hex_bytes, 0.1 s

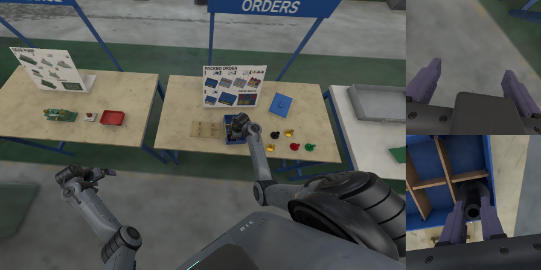R 198 836 322, 0 100 0, 5 -1 -100, 24. L -547 790 48, 0 100 0, 86 0 51, 94. Base. Camera 925, 0 93 36, 100 0 0

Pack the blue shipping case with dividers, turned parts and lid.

7F87FF8887F68067FF955800800800800800800000800800800
